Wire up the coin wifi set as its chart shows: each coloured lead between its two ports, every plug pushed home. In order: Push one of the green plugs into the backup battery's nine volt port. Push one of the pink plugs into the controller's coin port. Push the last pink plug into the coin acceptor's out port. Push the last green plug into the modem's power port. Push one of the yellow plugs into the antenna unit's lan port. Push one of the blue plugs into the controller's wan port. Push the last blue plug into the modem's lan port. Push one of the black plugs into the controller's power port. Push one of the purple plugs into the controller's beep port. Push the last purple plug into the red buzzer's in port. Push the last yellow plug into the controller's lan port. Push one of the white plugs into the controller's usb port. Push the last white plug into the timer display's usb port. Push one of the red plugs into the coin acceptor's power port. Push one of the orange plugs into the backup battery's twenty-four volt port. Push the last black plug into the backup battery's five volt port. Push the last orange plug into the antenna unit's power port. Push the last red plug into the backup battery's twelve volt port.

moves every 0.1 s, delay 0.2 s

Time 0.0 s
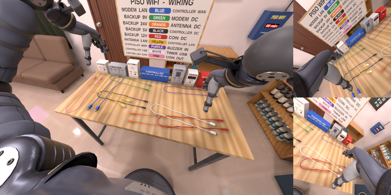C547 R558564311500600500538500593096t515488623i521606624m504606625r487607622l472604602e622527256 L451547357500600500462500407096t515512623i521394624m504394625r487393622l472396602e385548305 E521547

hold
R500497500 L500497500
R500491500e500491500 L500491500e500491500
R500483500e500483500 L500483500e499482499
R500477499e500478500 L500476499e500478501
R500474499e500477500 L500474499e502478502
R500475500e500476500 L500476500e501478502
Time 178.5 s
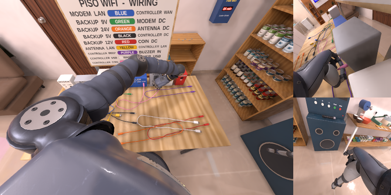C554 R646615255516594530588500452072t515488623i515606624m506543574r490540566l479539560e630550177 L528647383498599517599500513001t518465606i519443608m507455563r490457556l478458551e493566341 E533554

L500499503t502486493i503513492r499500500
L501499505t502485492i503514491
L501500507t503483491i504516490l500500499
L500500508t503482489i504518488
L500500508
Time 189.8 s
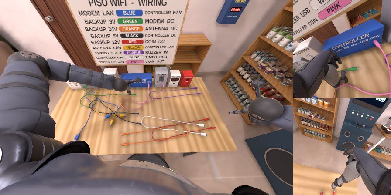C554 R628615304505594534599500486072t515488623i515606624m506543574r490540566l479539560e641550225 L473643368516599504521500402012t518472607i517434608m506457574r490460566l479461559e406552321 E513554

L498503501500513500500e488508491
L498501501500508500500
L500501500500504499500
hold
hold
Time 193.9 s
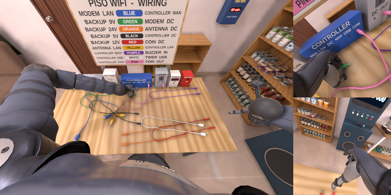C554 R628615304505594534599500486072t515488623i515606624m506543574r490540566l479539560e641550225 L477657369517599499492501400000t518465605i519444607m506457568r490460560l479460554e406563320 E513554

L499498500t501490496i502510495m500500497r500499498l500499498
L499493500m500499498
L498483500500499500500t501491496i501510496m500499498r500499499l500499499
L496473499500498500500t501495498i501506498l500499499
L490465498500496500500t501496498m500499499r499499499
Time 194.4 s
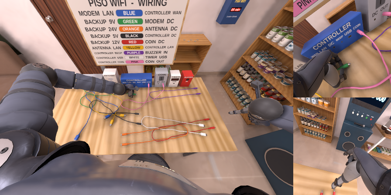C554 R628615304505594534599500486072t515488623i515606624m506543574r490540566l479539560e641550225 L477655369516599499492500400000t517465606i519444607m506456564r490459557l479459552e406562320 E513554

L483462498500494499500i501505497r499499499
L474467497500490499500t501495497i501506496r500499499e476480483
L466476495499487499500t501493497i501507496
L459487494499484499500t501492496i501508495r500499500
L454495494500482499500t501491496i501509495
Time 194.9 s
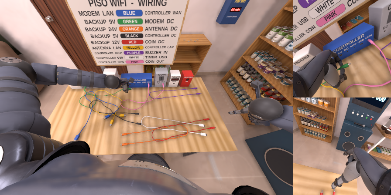C554 R628615304505594534599500486072t515488623i515606624m506543574r490540566l479539560e641550225 L468638368518598502505501400001t518465606i519444608m506455562r490458556l478458551e397553315 E513554

L452500493500481499500t501490495i502510494
L452500493500481499500t500494497i501507496
L452500493500481499500t501495498i500505497
L452500494501481499500e483500475
L452501493501481499500e485499476
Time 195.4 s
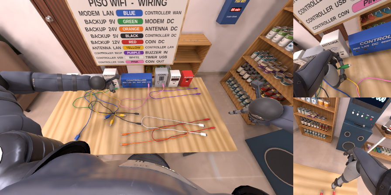C554 R628615304505594534599500486072t515488623i515606624m506543574r490540566l479539560e641550225 L441635365518598508541500409001t517465606i519444608m506455562r490457556l478458551e381552298 E513554

L452500493501481499500t501495498e486499476
L452500494501481499500
L452500494500481499500
L452500493500481500500
L452500493501481500500
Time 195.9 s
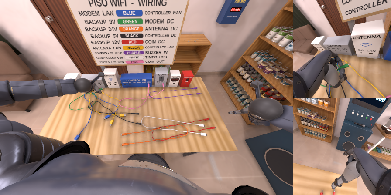C554 R628615304505594534599500486072t515488623i515606624m506543574r490540566l479539560e641550225 L418635363517597515567500426001t518466606i519444608m506455562r490457556l478458551e375552288 E513554

L453500494501482500500
L452500494501482499500
L452500493501481499500
L452500493501480500500
L453500494501481500500
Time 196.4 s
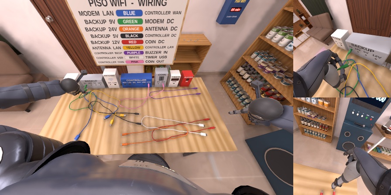C554 R628615304505594534599500486072t515488623i515606624m506543574r490540566l479539560e641550225 L392635360512597522588499453001t518466606i519444608m506455562r490457556l478458551e371553277 E513554

L453500494502481500500
L453500494502481500500
L455500495501482501500
L462504499501485501500
L470509504501488500500
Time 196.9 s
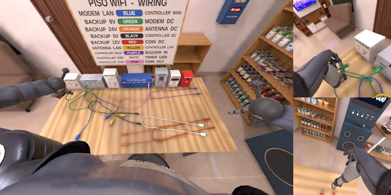C554 R628615304505594534599500486072t515488623i515606624m506543574r490540566l479539560e641550225 L366635357504596527599500486001t518466606i519444608m506455562r490457556l478458551e369552272 E513554

L482514510500493500500
L492517514500497501500
L498514513500499501500t501494497i501506497
L500510509t501492496i501507496
L500505504t501494497i501506497
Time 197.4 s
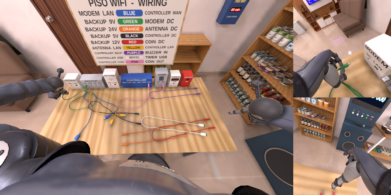C554 R628615304505594534599500486072t515488623i515606624m506543574r490540566l479539560e641550225 L355642362499596528600500501001t518466606i519444608m506455562r490457556l478458551e372554281 E513554

Lt501495498i501505498
L500500500
hold
Li500505497
hold
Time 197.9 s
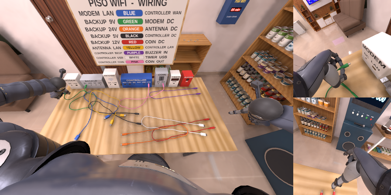C554 R628615304505594534599500486072t515488623i515606624m506543574r490540566l479539560e641550225 L355644363499596528600500501001t518466606i519444608m506455562r490457556l478458551e373554283 E513554

hold
hold
L500501508498499500500e505498513
L500504516495498499500
L500505525493497499500i501506497
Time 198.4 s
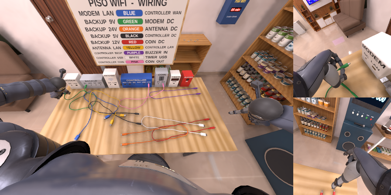C554 R628615304505594534599500486072t515488623i515606624m506543574r490540566l479539560e641550226 L355644364499596527600500502001t518466606i519444608m506455562r490457556l478458551e374554285 E513554

L500507526492497500500i501505497
L501504523495498500500i501506497
L501502517497499500500i501505497
L500500510
L500500507
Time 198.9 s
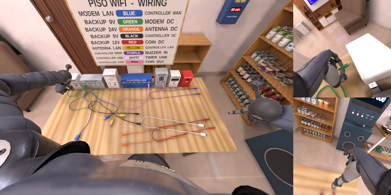C554 R628615304505594534599500486072t515488623i515606624m506543574r490540566l479539560e641550225 L355647375499599517600500506001t518466606i519444608m506455562r490457556l478458551e383557300 E513554

L500499506
L500500505
hold
Lt501494497i501507496
Lt501493497
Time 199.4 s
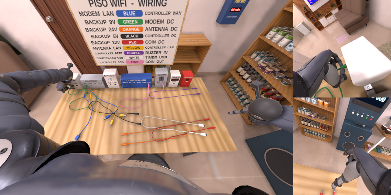C554 R628615304505594534599500486072t515488623i515606624m506543574r490540566l479539560e641550225 L355647378499599517600500506001t518466606i519444608m506455562r490457556l478458551e385558303 E513554

Lt501492496i502509495
Lt501490495i502510494
L500499502t502489494i502511493
Lt502489495
L501500503
Li497511492
L504499503
